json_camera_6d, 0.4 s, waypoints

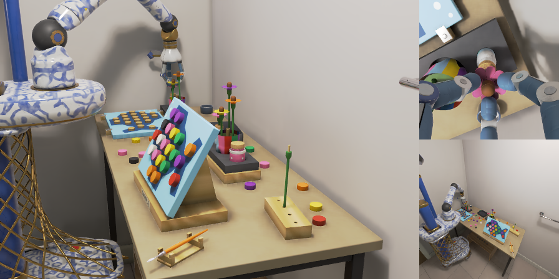R -161 -247 2125, 2 94 34, 66 -27 70, 22, tips 0 -19 146, 17 9 147, -16 9 146. Base. Camera 535, -1 -95 -30
{"arm": {"position": [-0.161, -0.247, 2.125], "rotation": [-0.753, -0.209, 0.624, 0.658, -0.274, 0.702], "gripper": 0.022, "thumb": [0.000, -0.019, 0.146], "index": [0.017, 0.009, 0.147], "middle": [-0.016, 0.009, 0.146]}, "base": [0.000, 0.000, 0.000]}

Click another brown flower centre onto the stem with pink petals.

{"arm": {"position": [-0.161, -0.255, 2.122], "rotation": [-0.752, -0.209, 0.626, 0.659, -0.274, 0.700], "gripper": 0.022, "thumb": [0.000, -0.019, 0.146], "index": [0.016, 0.009, 0.146], "middle": [-0.016, 0.009, 0.147]}, "base": [0.000, 0.000, 0.000]}
